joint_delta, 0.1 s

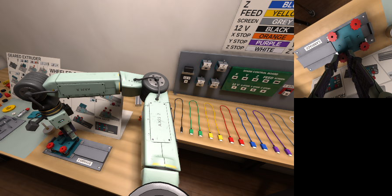R joints -7 100 -78 110 -76 97 -33, 425 408 84, 0 0 -100, 46 89 0, 22. Torso joints 606. Base. Camera 238 21 524, 73 18 -65, 24 -97 0

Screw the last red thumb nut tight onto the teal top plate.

R500497496503496496501494 B500500500
